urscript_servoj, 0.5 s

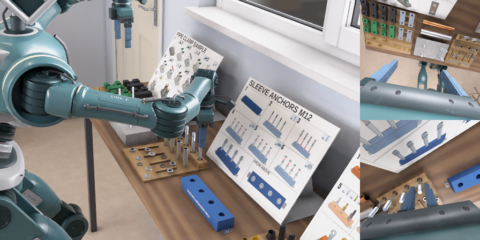R joints 79 29 -82 80 -99 91 -115, 532 -147 854, -1 0 -100, -27 -96 1, 24. L joints 115 55 -87 106 -69 108 -125, 402 253 1089, 0 0 -100, 0 -100 0, 110. Torso joints 336. Base. Camera -84 -1330 1547, 38 82 -42, 92 -40 4
servoj([1.3854, 0.5111, -1.4382, 1.3936, -1.7322, 1.5904, -2.0019]) # right
rq_move(200) # right
servoj([2.0158, 0.9671, -1.5194, 1.8546, -1.1972, 1.8912, -2.1845]) # left
rq_move(0) # left
set_torso([0.336])
set_base([0.000, 0.000, 0.0000])

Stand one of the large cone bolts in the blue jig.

servoj([1.3834, 0.5110, -1.4387, 1.3925, -1.7335, 1.5876, -2.0031]) # right
rq_move(251) # right
set_base([0.000, 0.000, 0.0001])
